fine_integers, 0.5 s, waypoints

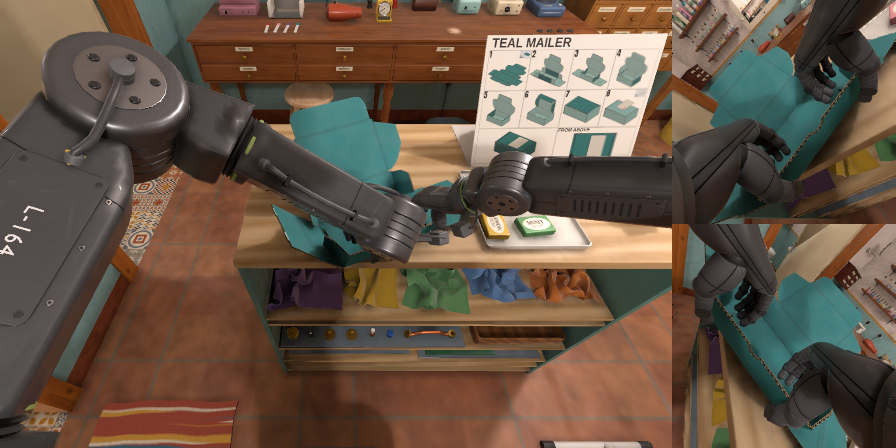R 521 -169 897, 0 0 -100, 76 65 0, 34, tips 13 15 104, 17 61 105, 3 62 105, -11 62 103, -23 62 92. L 472 -64 899, 0 0 -100, -98 -18 0, 33, tips 13 -16 104, 18 -61 105, 3 -62 105, -11 -62 103, -23 -62 91. Base. Head 0 50. Camera 131 -2 1376, 64 0 -77, 0 -100 0
52064,-16932,89690,-13112,-28514,-50,3357,1298,1531,10447,1745,6126,10494,326,6171,10510,-1075,6221,10251,-2287,6192,9151,47199,-6380,89863,-24154,20053,36,3344,1295,-1565,10425,1788,-6136,10513,309,-6202,10489,-1070,-6193,10260,-2286,-6189,9140,0,0,0,-14,8725

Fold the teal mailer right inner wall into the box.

52070,-16929,89690,-13113,-28516,-42,1815,1307,2279,10451,1743,5355,10497,328,5194,10514,-1075,5038,10254,-2287,5222,9155,47195,-6382,89864,-24152,20053,35,1896,1303,-2314,10429,1786,-5362,10516,311,-5424,10490,-1070,-5011,10164,-2292,-5371,9142,0,-5,-2,-16,8724
